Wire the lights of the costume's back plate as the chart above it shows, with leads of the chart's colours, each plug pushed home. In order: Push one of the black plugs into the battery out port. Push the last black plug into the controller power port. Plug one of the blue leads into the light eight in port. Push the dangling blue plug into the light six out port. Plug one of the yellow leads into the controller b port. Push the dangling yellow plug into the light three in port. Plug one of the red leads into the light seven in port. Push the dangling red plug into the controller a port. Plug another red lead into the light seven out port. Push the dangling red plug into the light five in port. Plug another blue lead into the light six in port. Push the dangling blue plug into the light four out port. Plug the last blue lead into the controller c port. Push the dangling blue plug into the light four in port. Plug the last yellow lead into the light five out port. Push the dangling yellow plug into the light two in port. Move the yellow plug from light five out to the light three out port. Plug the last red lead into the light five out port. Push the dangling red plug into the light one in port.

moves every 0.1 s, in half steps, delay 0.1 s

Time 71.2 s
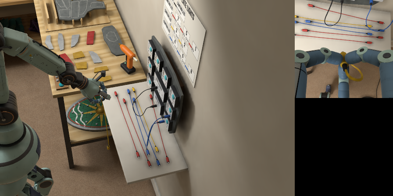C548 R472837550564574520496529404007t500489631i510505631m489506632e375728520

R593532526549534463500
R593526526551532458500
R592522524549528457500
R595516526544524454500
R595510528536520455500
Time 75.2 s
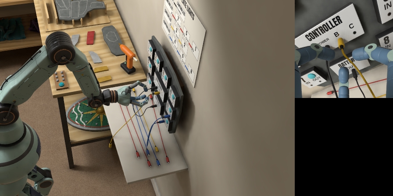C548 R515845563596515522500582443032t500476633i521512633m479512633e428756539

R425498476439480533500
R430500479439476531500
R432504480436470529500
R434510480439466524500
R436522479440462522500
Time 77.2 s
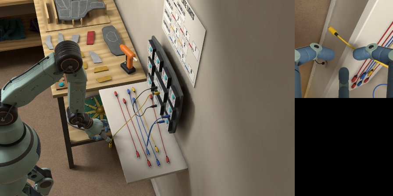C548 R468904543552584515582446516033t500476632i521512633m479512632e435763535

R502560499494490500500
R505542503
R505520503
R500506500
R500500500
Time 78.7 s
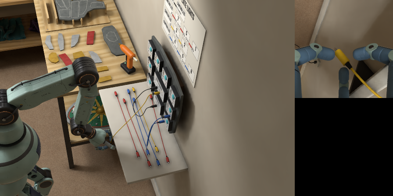C548 R475925546562577512575437520033t500476632i521512633m479512632e449791543

R500500500
Rt500506500i496498500m504498500
hold
Ri496498500
Rt500503500i496498500m504498500
Rt500503500i496498500m504498500
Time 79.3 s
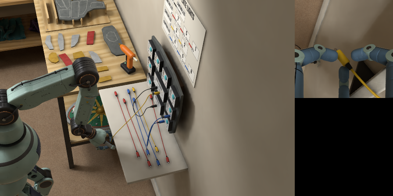C548 R475926546562577512575437520024t500481632i518510633m482511632e449792543

Rt500503500i496498500m504498500
Rt500504500i496498500m504497500
Rt500504500i496497500m504497500
Rt500504500i496497500m504497500
Rt500504500i500500499m500501500
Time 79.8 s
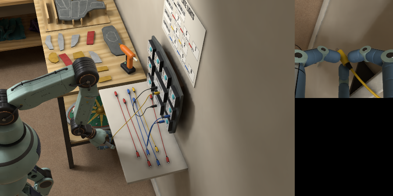C548 R475926546562577512575437520014t500486633i513508633m487507633e449792543

Rt500502498i494498496m505498496
Rt500508493i486493488m514493488
Rt500513489i479488482m521488481
Rt500513489i478489481m522488481
Rm521489482
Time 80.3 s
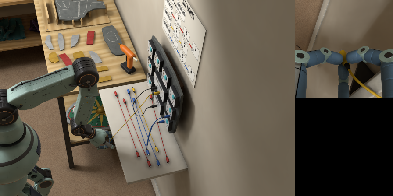C548 R475926546562577512575437520008t500490631i512506631m488506631e449792543

Rt500513490
hold
hold
R489478497
R480452496
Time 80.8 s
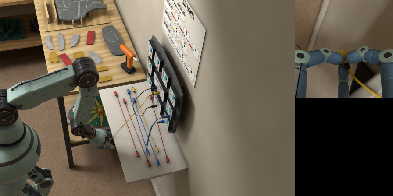C548 R475926546562577512575437520008t500490631i511506632m488506631e449792543

R480424496502502499500
R488406496506508498500
R501398497517522501500
R513398502531536505500
R518402504539546508500
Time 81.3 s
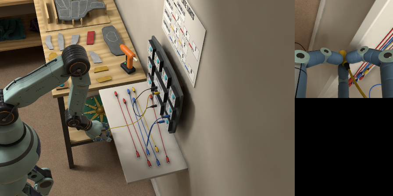C548 R471905545563577511576436510008t500490631i511505632m488506631e439770540

R521408506543552509500
R523408505545554508500
R523406505546556506500
R520406504547554503500
R518410504549552501500
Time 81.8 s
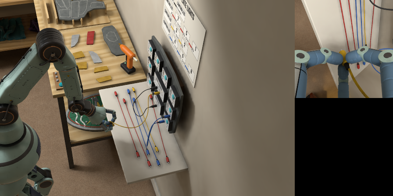C548 R477878546563576512570450449008t500490631i511505632m488506631e418746533

R520412504549550496500
R523410505551550494500i478491481m522490481
R521412506552548491500
R519414506554546491500
R518412504556544490500
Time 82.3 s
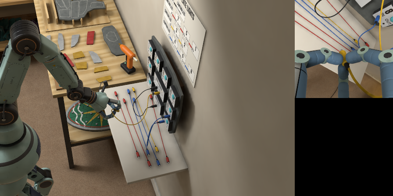C548 R482853548572568515535484408008t500490631i511506632m488506631e398735527

R518412504558542489500
R518418504558540489500
R521418506560538491500
R530424509561534493500
R542430512563534492500
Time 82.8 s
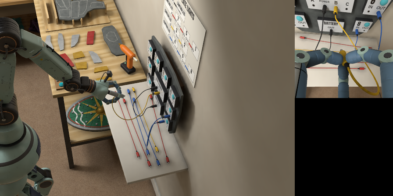C548 R487830549583552518498536407008t500490631i511506632m488506631e383730523

R558446515563532494500
R574460520564530496500
R586480524563528498500
R591494527556524498500
R584502525541516497500t500512491i477491480
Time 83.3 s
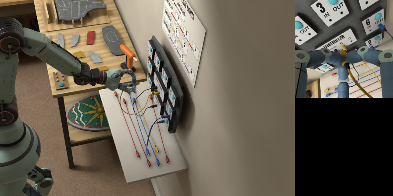C548 R505816554591538519477582447008t500490631i511506632m488506631e389731525

R573502522524508496500
R554500516509502497500
R540502512
R521502508
Rm523490480
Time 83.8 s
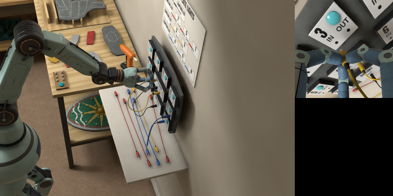C548 R523816560593532520475591468008t500490631i511506632m488506631e404737529

hold
hold
R509500503501500496500
R518500509501498491500
R518502509
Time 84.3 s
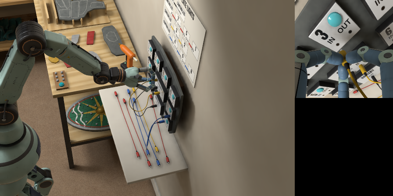C548 R524815560593531520476592468008t500490631i511506632m488506631e405738529

R516502505501500497500
R516500503
R516500505
R516500505
R521500506t500511492i476492479
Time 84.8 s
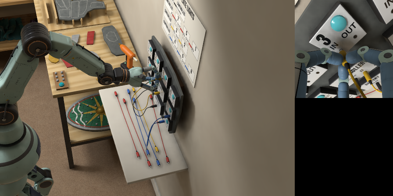C548 R528816562594528520479593468008t500490631i511506632m488506631e409740531

R523500507
R523500507t500510493i477491480m523490481
R519502506
Rt500512491i480487481m521488481
hold
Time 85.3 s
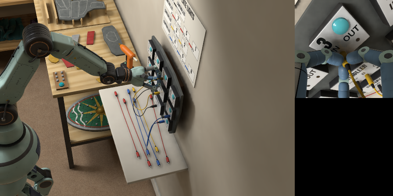C548 R530815563594528520479593468008t500491630i511507631m488507631e410741531

hold
R509502501t500506496i488493492m512493492
R504502501t500501500i499500500m501500500
R502502499t500498500i501501500m499501500
R500502500t500496500i503503500m497503500
